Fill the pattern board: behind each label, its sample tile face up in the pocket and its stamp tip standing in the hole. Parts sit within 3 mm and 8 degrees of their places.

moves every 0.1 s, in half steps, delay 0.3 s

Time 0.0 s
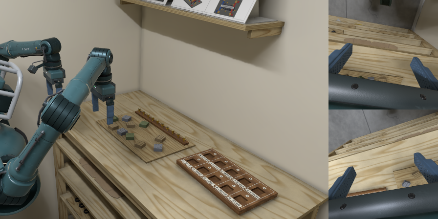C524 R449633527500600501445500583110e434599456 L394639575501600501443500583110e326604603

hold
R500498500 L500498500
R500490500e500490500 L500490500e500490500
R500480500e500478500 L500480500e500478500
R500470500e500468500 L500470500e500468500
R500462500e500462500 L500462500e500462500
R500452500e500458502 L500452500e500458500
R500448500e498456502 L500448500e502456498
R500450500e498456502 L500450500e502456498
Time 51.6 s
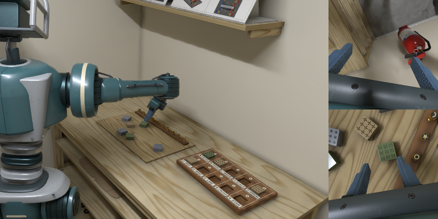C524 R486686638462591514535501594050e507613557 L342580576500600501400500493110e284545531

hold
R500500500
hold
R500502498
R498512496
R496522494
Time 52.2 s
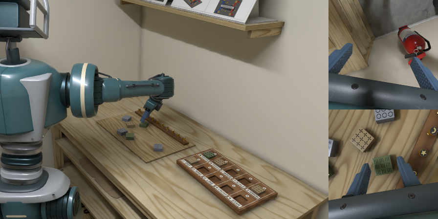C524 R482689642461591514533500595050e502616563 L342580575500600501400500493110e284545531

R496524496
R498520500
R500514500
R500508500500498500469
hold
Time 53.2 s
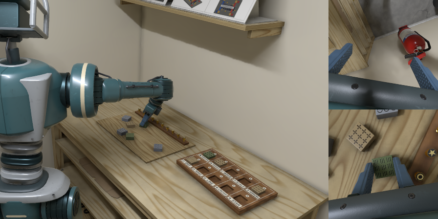C524 R481694641461591513532500595037e501618563 L342580575500600501400500493110e284545531

hold
R502490496500504500500
R508476490500508500500
R518470476500514500500
R526472462500520500500
R535476448500528500500
R541478438500534500500
R545482433498538500500
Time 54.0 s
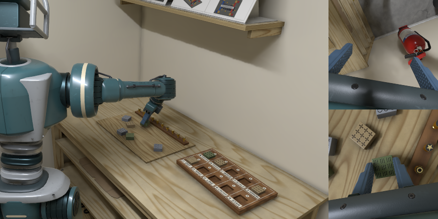C524 R483691639462591515537500593036e505616559 L342580576500600501400500493110e284545531

R547484431498540500500
R547488431500540502500
R547490431500540502500
R547492431498538500500
R547492431498538500500
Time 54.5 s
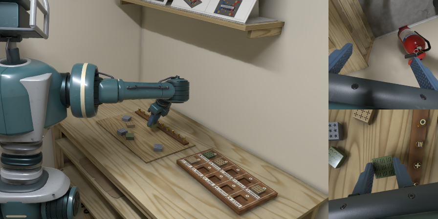C524 R494685623469592526563500577036e516610538 L342580575500600501400500493110e284545531

R547492431500540500500
R547494431500540500500
R547494433500538500500e497482424
R547496431500538500500e493488428
R547496433500538500500
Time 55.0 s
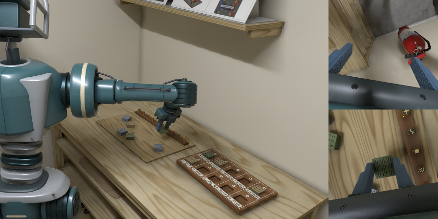C524 R506683605480591535587500550036e520604516 L342580576500600501400500493110e284545531

R547498431498540500500
R549498431498540500500
R549498431500540500500
R549500431500540500500
R547500431500538500500e479484450
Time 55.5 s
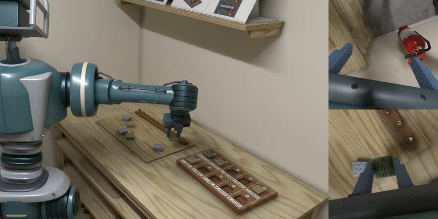C524 R519682587493591540599500517036e518599497 L342580575500600501400500493110e284545531

R547500431500538500500e477490448
R547502431500540500500
R547502431498540500500
R549504431498540500500
R549504433500540498500
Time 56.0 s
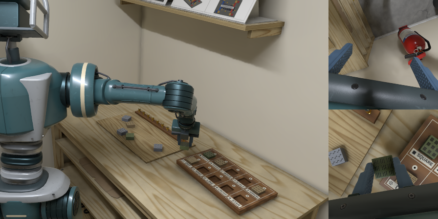C524 R531682568508591540598500481036e512594483 L342580576500600501400500493110e284545531

R549504431500540498500e478494466
R549506429500540500500
R549508431500538500500
R547510433500538500500
R543512437498536500500
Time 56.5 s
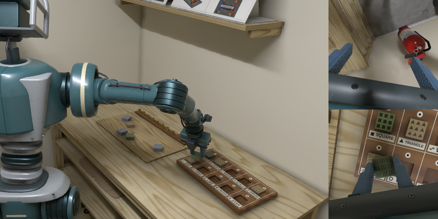C524 R544683550522591535585500447036e507590474 L342580576500600501400500493110e284545531

R537514444498532500500
R531516454500526500500
R522518468500518498500
R514520480500512500500
R508512490e502512500
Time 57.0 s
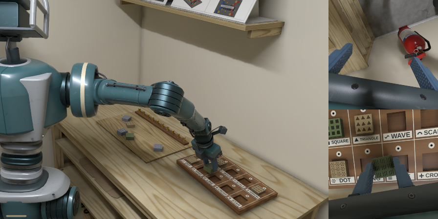C524 R555686533531592525563500423036e504590470 L342580575500600501400500493110e284545531

R502504496
hold
hold
R500502500
R500506498
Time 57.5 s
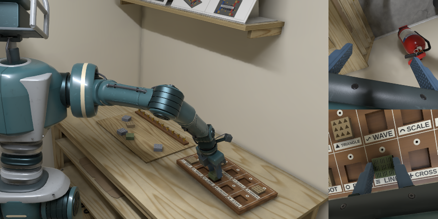C524 R559689528534591523555500417036e504592469 L342580576500600501400500493110e284545531

R500506498
R500506498
R500508500
R500510500
R500510500
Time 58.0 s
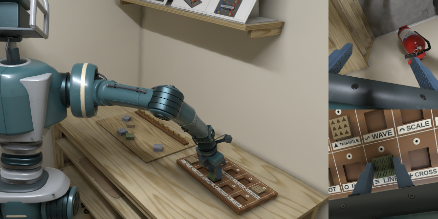C524 R559690528534591523555500417036e504593469 L342580575500600501400500493110e284545531

R500508500
hold
R500502500
hold
hold
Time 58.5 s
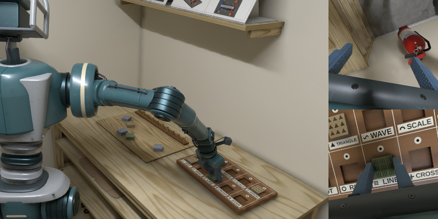C524 R559692528534591523555500417036e505594470 L342580575500600501400500493110e284545531

R500500500500500500511
hold
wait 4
R500486502
R496470504
R484462518
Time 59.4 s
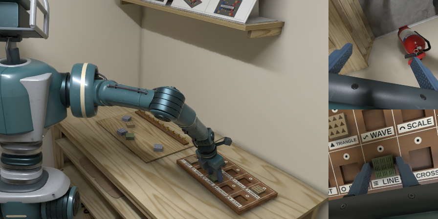C524 R559693528534591523555500417047e505594470 L342580575500600501400500493110e284545531

R470462536500502500500
R451468559500504500500e504500506
R439476573500506500503e512512514
R431482583500506500500
R429486587500506500500
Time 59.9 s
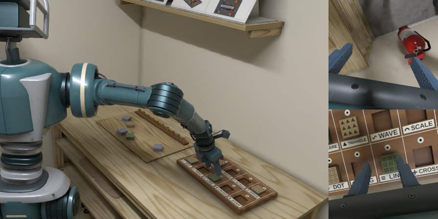C524 R555686532534591523555500417047e503590469 L342580575500600501400500493110e284545531

R429490587500506500500
R427492587500506500500
R427494587500506500500
R427496589500506500500e537534578
R429500587500506500500
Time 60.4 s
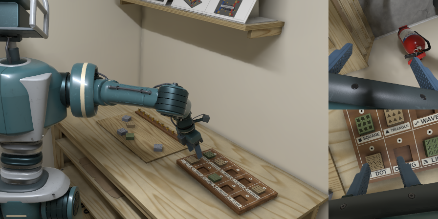C524 R538681553535591520550500414050e509594476 L342580575500600501400500493110e284545531

R427500587500506500500
R427500587500506500500
R427502587500506500500
R427502587500506500500
R429504587500506500500
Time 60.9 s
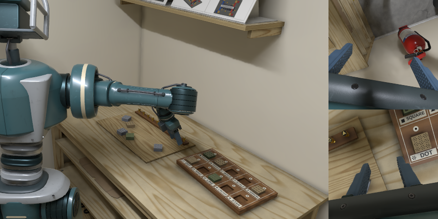C524 R519680575536591518545500411050e518601498 L342580575500600501400500493110e284546531

R427504587500506500500e487514624
R427506587500506500500
R427506587500506500500
R427510587500506500500
R427510587500506500500
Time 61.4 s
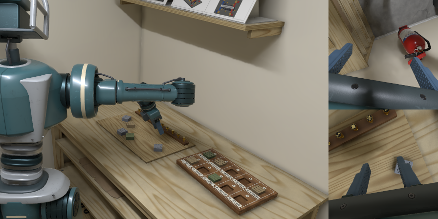C524 R500681598537591516540500408050e518607530 L342580575500600501400500493110e284545531

R429512587502506500500
R431514583502506500500e435512591
R435514579
R443514569500504500500
R453518555500504502500
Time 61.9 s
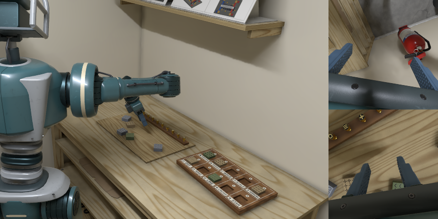C524 R481683621539591514535499406050e506612558 L342580576500600501400500493110e284545531

R468520538
R482518524
R492512510
hold
hold
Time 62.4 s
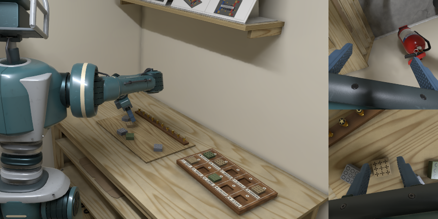C524 R467687638538592512531499405050e491615574 L342580576500600501400500493110e284545531

R500500500
R500502500
R500512500
R500522498
R500526498
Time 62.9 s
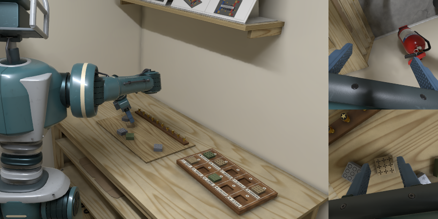C524 R466689639538592513531500405050e489616575 L342580575500600501400500493110e284545531

R500522500500500498469
R500514500
R500508500
hold
hold
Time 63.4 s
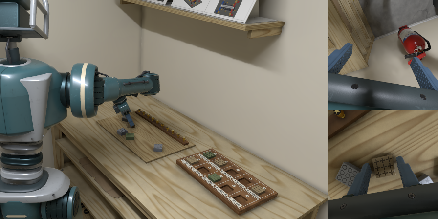C524 R466694639539591512531500405044e488618576 L342580575500600501400500493110e284545531

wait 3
R500488500
R502472496500502502500
R516462480500508502500
R535464458500512500500
R553468437500518500500
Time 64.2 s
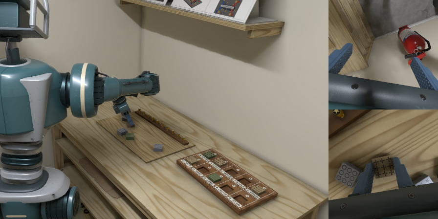C524 R466693639539591513531500405036e488618576 L342580576500600501400500493110e284545531

R565474421500524500500
R571482413500526500500e563480431
R573486409498528500500e557480429
R575488407498528500500
R575490405498528500500
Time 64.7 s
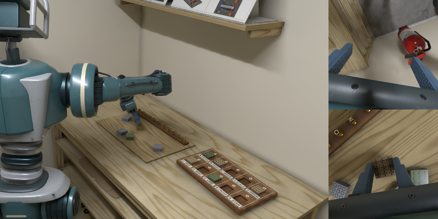C524 R478685624540591507517501401036e500614566 L342580576500600501400500493110e284545531

R575492407500528500500
R573494409500528500500
R575494407498528498500
R573494407498526498500
R573496409498526500500
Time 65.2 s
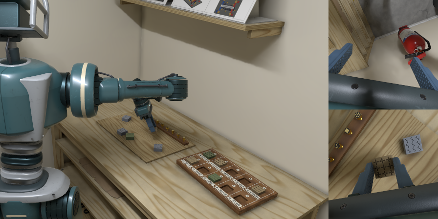C524 R497682600540592497492501400036e514609544 L342580575500600501400500493110e284545531

R575498409500528500500
R575498409500528500500
R573498409500528500500e501486408
R573500407498528500500
R573502409500526500500
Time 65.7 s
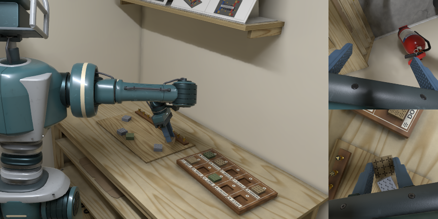C524 R517681576539591487468500405036e520605519 L342580575500600501400500493110e284545531

R573502409500526500500
R573502409500528500500
R573504409498528500500e483490442
R573506409498526498500e483492450
R573506411500526498500e483494454
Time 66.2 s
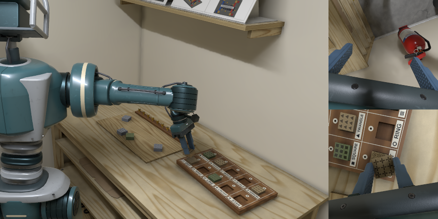C524 R536681552534592478446500416036e518600497 L342580575500600501400500493110e284545531

R573508409500526500500e484496462
R571512413500526500500
R567514419500524500500
R557516431500522498500
R547518443500518498500
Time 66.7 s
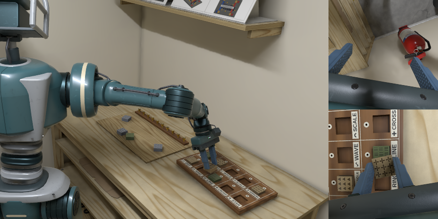C524 R555683528527591470427500432036e513598484 L342580575500600501400500493110e284545531

R532520460500510500500e500514498
R520520478500506500500
R508512490
R502504498
hold
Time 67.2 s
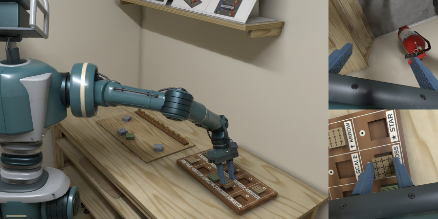C524 R567688513522592467417500444036e512599482 L342580575500600501400500493110e284545531

hold
R500502498
R498504498
R498506498
R500506500
R500508500
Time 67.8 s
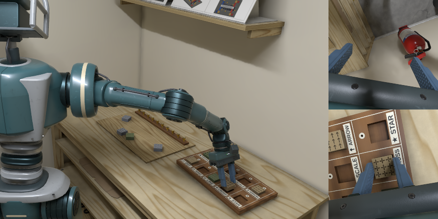C524 R568689512523591466417500444036e513600482 L342580575500600501400500493110e284545531

R500510500
R500510500
R500510500
hold
hold
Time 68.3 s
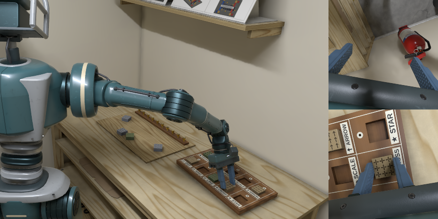C524 R568692512523591466417500444036e513601483 L342580575500600501400500493110e284545531

hold
R500500500500500500511
hold
hold
hold
hold
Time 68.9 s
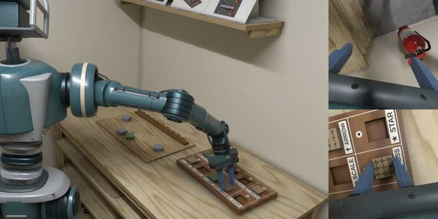C524 R568693512523591466417500444038e513601483 L342580575500600501400500493110e284545531

hold
R500486500
R498470504
R484462518500494502500
R466466538502486502500
R447472557504478502500e492490486
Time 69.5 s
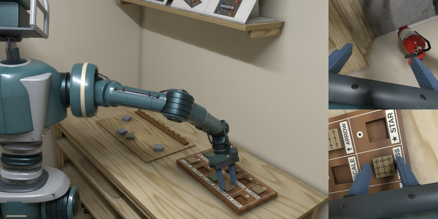C524 R568691512523591466417500444047e513601483 L342580576500600501400500493110e284545531

R435478571504474502503e496494494
R429486579504470504500e502500504
R423492583502468504500
R423494585504468504500
R423498583504468506500
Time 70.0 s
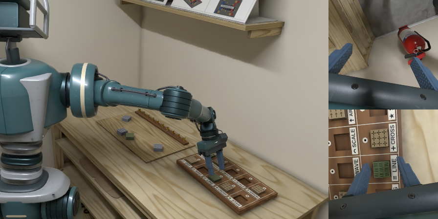C524 R556683525527592472427500431050e511597480 L342580575500600501400500493110e284545531

R423500585504468506500
R421502587502468506500e519516548
R421504587502468504500
R423506585502468504500
R423508585502468506500
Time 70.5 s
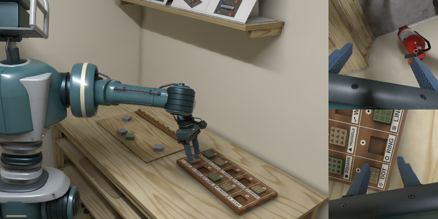C524 R536682547529594483450500413050e514598487 L342580575500600501400500493110e284545531

R423510585502468506500
R425512581502470506500
R429514575502472506500
R439516565502476506500
R451518553500480504500
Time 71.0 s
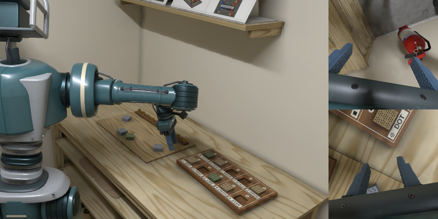C524 R516684570529596493477500403050e519602504 L342580575500600501400500493110e284545531

R468518538500486502500
R480518524500490502500
R490512510
hold
hold
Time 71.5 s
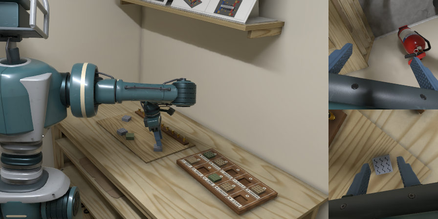C524 R503688584526596498495500400050e520606522 L342580576500600501400500493110e284545531

hold
R502512500
R502522500
R500526500
R498522500500500500469
R500514500
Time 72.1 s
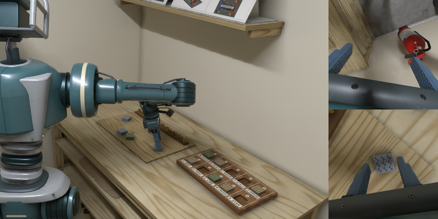C524 R502691584526597499496500400050e519606524 L342580575500600501400500493110e284545531

R502506500
hold
R500502500
hold
hold
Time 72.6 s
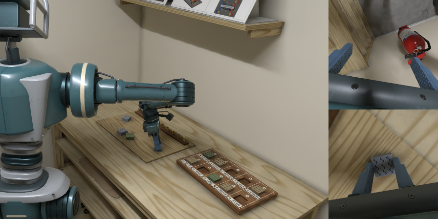C524 R502695584526597499496499400037e519607526 L342580575500600501400500493110e284545531

R504490498502498500500
R512476494
R530466484500494500500
R546466473500488500500
R568470459500482500500e503482418
R585474451500480500500e497482410
R595480445500478500500e491484408
R597484443500478500500e487482416
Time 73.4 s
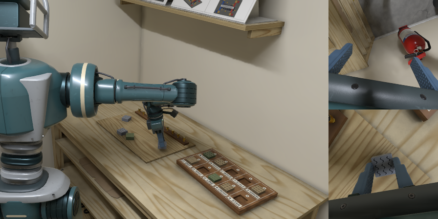C524 R508689581526597500501500400037e520605518 L342580576500600501400500493110e284545531

R599490443500478500500e483484424
R599492443500476500500e483482438
R599494441500476498500e483490446
R599494443500476498500e485488456
R599502443500476500500e488496470
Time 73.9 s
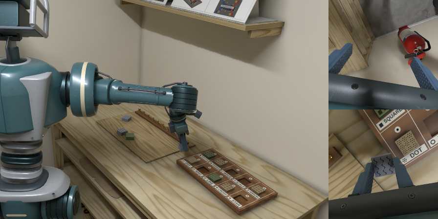C524 R532684567525597506520500402037e517600496 L342580575500600501400500493110e284545531

R599504443500476500500e492500480
R597506445500476498500e494510484
R591510447500478498500e500516496
R577514455500482500500e502520502
R562518465500484500500e504522508
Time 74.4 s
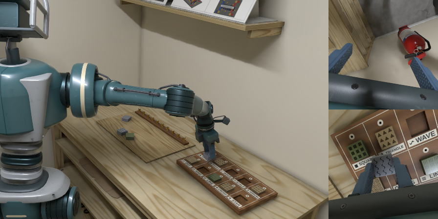C524 R558684552523597511541500409037e514598485 L342580576500600501400500493110e284545531

R542520477500488498500
R526520486
R510512494
hold
R500500500500498500500
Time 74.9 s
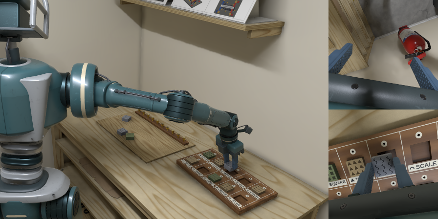C524 R576688541522597514554500416037e514603486 L342580576500600501400500493110e284545531

hold
hold
R498502500
R498504498
R498506498
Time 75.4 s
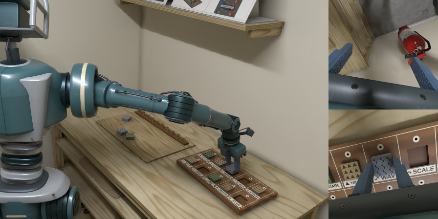C524 R577689540522597515556500417037e515604487 L342580575500600501400500493110e284545531

R500506498
R500508500
R500510500
R500512500
R500510500
